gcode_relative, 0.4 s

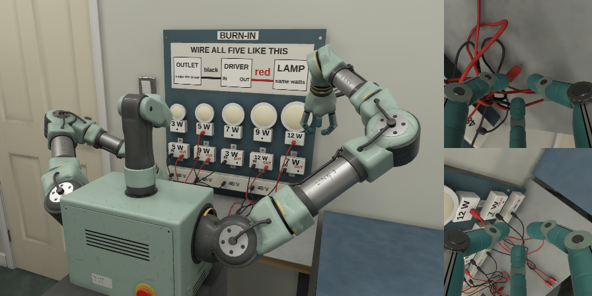R 502 -328 374, 56 1 -83, -83 -2 -56, 23, tips 0 -19 147, 17 10 146, -17 10 147. L 459 189 63, 52 -10 -85, -85 7 -53, 24, tips 0 20 146, 17 -10 147, -17 -10 147. Base. Camera -504 -367 583, 91 32 -28, 34 -94 2

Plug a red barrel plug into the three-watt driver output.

T1 G91 G1 X0.0 Y0.6 Z-0.2 A0.0 B0.0 C0.0 S22.6
T2 G91 G1 X17.6 Y-2.8 Z-20.1 A0.1 B-1.0 C1.0 S23.8
